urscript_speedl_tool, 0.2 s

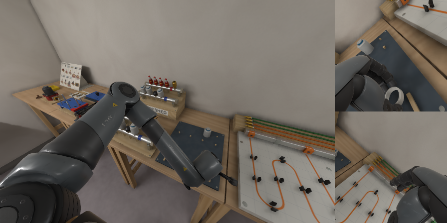R 469 171 101, 0 100 -1, 38 1 93, 96, tips 17 -13 122, 29 106 123, 6 107 125, -18 107 121. L 192 547 282, 0 100 0, -44 -1 -90, 30, tips 16 -23 123, 26 -69 124, 6 -69 125, -13 -40 60. Base. Head 22 36. Camera 575, 0 58 81, 100 0 0

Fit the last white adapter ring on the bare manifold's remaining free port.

speedl(in_tool([0.000, 0.000, 0.000, 0.00, 0.00, 0.00]), a=5) # right
rq_move(0) # right
set_thumb([0.000, 0.000, 0.000]) # right
set_index([0.000, 0.000, 0.000]) # right
set_middle([0.000, 0.000, 0.000]) # right
set_ring([0.000, 0.000, 0.000]) # right
speedl(in_tool([-0.093, -0.027, -0.101, 0.00, 0.00, 0.00]), a=5) # left
rq_move(216) # left
set_thumb([0.000, 0.000, 0.000]) # left
set_index([0.000, 0.000, 0.000]) # left
set_middle([0.000, 0.000, 0.000]) # left
set_ring([0.000, -0.003, -0.005]) # left
set_base([0.000, 0.000, 0.00])
set_head([0.00, 0.00])
